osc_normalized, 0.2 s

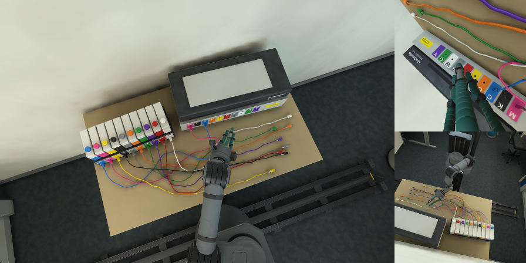R 574 -172 95, 66 -61 -43, -32 29 -90, 27. Base. Camera 315 97 1303, 26 -8 -96, -32 -95 -1

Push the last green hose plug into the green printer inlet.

[-0.058, -0.263, -0.022, 0.004, 0.004, -0.215, 0.57, 0.000, 0.000, 0.000]
